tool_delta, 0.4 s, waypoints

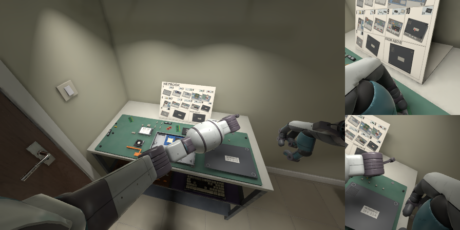R 412 404 266, -13 99 -7, 29 11 95, 12, tips 24 35 133, 26 81 135, 8 54 93. L 289 693 619, 21 96 19, 73 -2 -68, 2, tips 22 -40 154, 24 -72 155, 9 -54 90. Base. Head 13 41. Camera 722, 0 65 76, 100 0 0

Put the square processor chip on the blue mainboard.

R500500500500500500499t501501500i500500499m500500500 L501499494500500500498t500490497i501507498m500500495 B500500500 E500500
